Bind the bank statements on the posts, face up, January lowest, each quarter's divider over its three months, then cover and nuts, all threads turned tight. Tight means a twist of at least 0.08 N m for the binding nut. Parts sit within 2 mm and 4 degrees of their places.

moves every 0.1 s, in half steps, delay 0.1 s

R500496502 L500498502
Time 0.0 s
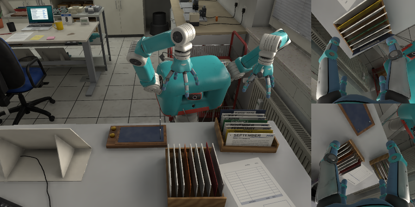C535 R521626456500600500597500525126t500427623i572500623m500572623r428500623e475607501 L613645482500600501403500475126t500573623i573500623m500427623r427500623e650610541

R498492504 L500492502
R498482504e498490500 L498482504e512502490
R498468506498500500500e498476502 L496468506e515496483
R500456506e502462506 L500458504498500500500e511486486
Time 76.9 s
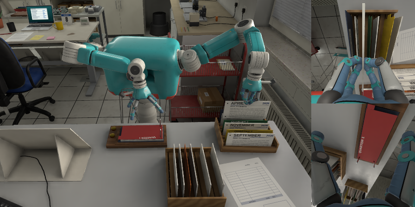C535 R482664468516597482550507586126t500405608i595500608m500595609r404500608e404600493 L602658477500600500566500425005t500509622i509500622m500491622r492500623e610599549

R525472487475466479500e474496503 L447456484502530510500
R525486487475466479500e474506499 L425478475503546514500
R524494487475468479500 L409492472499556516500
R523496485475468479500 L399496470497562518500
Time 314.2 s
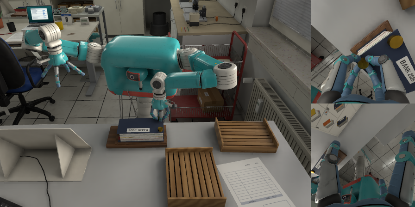C535 R385633493502600501500499600126t500428624i596500609m500572624r404500609e335604540 L498688482500600499500499400018t500516622i516500622m500484622r484500622e568620468

L500496500500616498500i483501491m503516492r515501493e500500500
L500496502500614498500i483501491m503516492r515501493
L500496502500614498500i483501491m503516491r515501492
L500498500500616498500i483501491m503516492r515501492e498498500
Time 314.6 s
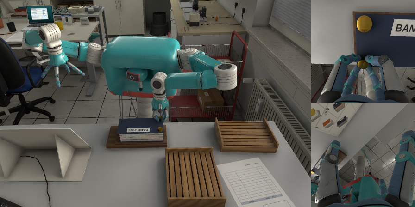C535 R385633492502600501500499600126t500428624i596500609m500572624r404500609e335605540 L498688482500600500424500435018t500516622i516500622m500484622r484500622e568621468

L500496502500616500500i483501491m503516492r515501492
L500496502500616500500i483501491m503516492r515501493
L500498500500616500500i483501491m503516492r514501493
L500496502500616498500i483501491m503516491r515501492e500504498
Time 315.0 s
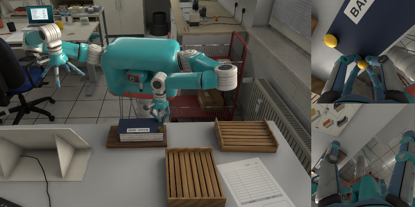C535 R385633492502600501500499600126t500428624i596500609m500572624r404500609e336606539 L498688482500600500402500517018t500516622i516500622m500484622r484500622e569622468

L500496502500614498500i483501491m503516491r515501492
L500498500500616498500i483501491m503516491r515501492
L500496502500614500500i483501491m503516491r515501492e500502500
L500496502500614500500i483501491m503516492r515501493
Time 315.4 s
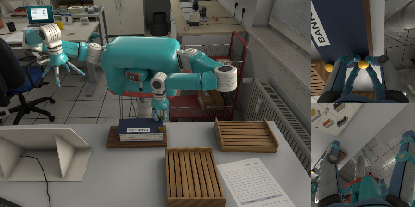C535 R385633493502600501500499600126t500428624i596500609m500572624r404500609e336605540 L498688482500600500450500586018t500516622i516500622m500484622r484500622e568623468

L500498502500616500500i483501491m503516492r515501493
L500498502500616498500i483501491m503516492r515501493e500502498
L500498500500614498500i483501491m503516491r515501492
L500498500500614498500i483501491m503516491r515501492
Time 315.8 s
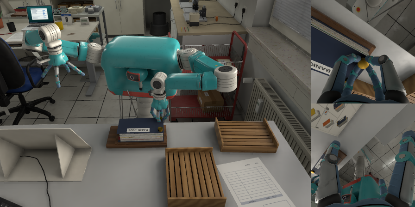C535 R385633493502600501500499600126t500428624i596500609m500572624r404500609e335605540 L498688482500600500534500594018t500516622i516500622m500484622r484500622e569623468

L500498502500616498500i483501491m503516491r515501492e500502498
L500498502500616498500i484501491m503516491r515501492
L500498502500614498500i484501491m503516491r515501492
L500498502500610500500i484501492m503516492r515501493e500500500
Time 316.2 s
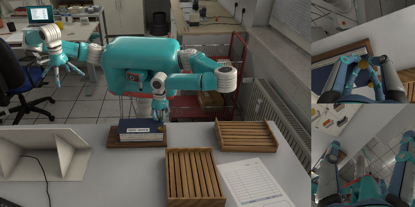C535 R385633493502600501500499600126t500428624i596500609m500572624r404500609e336605540 L498688482500600500594500535018t500516622i515500622m500484622r484500622e569624468

L500498502500572500500i484501492m503516492r515501493
L500498502500526500500i484501492m503516492r515501493
Li484501491m503516491r515501492
Li484501491m503516491r515501492
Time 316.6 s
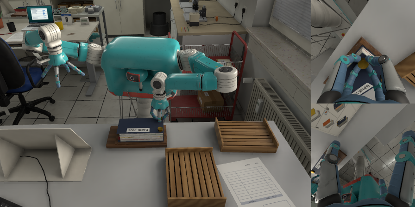C535 R385633493502600501500499600126t500428624i596500609m500572624r404500609e336605540 L498688482499600500600501493018t500516622i515500622m500484622r484500622e569624468

Lt500491495i487501493m502513493r512501494
L500498500500496498500t500497498i495500498m501505498r505500498
L500498500500490500500t500501500i501500500m500499500r499500500
L500496502500482500500t500502500i502500500m500498500r498500500
L500496502500476500500t500503500i503500500m500497500r497500500
